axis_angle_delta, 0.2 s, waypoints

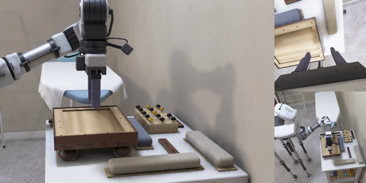R 574 -281 172, -1 1 -100, 0 -100 -1, 67. Base. Camera 463 -1185 384, 24 95 -20, 97 -24 2

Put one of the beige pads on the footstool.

position: 3.1 -3.1 -3.4; rotation: -0.17 -0.73 0.67 0.7
